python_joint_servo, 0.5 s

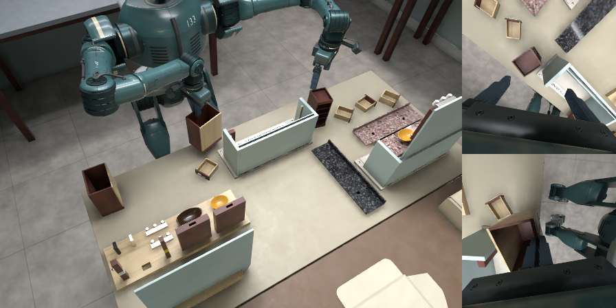R joints 104 15 -100 127 -83 77 2, 265 -8 170, 0 0 -100, -95 -30 0, 4. L joints 107 79 -91 105 98 -103 58, 395 412 260, 0 -1 -100, 51 -86 1, 110. Torso joints 378. Base. Camera 1045 -292 1039, -52 28 -81, 47 88 0
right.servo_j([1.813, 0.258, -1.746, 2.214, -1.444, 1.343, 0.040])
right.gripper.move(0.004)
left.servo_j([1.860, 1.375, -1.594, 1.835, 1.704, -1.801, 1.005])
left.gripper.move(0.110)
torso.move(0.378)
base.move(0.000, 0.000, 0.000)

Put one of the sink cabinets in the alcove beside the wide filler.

right.servo_j([1.790, -0.143, -1.710, 1.749, -1.390, 1.361, 0.281])
right.gripper.move(0.001)
left.servo_j([1.860, 1.376, -1.594, 1.835, 1.704, -1.800, 1.005])
